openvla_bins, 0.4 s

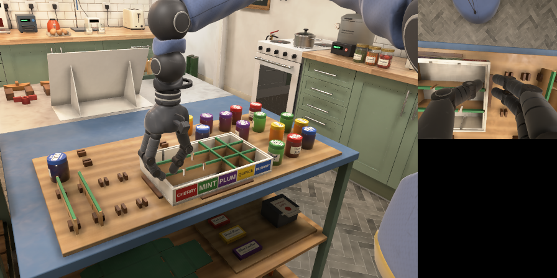R -109 75 816, -7 91 41, -83 17 -53, 18, tips 0 -21 177, 15 19 178, -15 20 178. Base. Camera 525, 5 -90 -43

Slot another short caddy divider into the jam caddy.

114 131 120 128 128 128 29 128 128 128 128 128 128 128 128 128 128 128 128
